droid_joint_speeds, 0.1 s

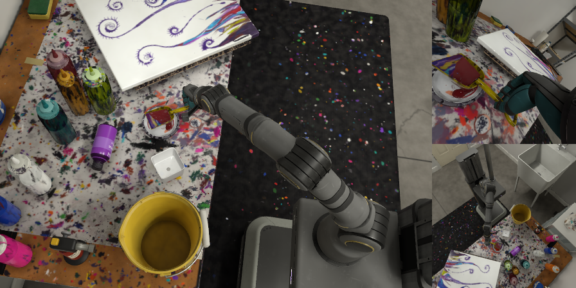R joints 12 43 -30 86 21 20 14, 529 -334 64, 9 5 -99, 52 -85 0, 6, tips 12 28 104, 17 47 105, 3 47 105. Torso joints 494. Camera 433 257 1116, 0 -41 -91, -99 -13 6

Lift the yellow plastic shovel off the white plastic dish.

[-0.43, -0.40, -0.21, 0.46, -0.15, 0.03, 0.11, 1.00, 0.000, 0.000, 0.000, 0.000, 0.000, 0.000, 0.000, 0.000, 0.000, 0.000]
